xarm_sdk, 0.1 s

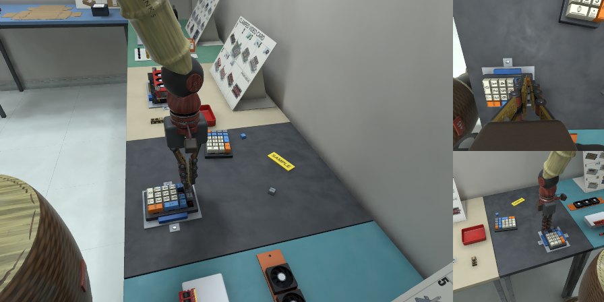R 463 147 60, 0 0 -100, 100 -8 0, 5. Camera 349 -346 552, 31 72 -62, 93 -37 5
arm.set_servo_cartesian([462.9, 146.6, 59.7, 179.9, 0.2, 85.2])
arm.set_gripper_position(32)

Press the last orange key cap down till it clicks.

arm.set_servo_cartesian([499.4, 134.1, 69.2, 179.8, 0.1, 92.6])
arm.set_gripper_position(200)
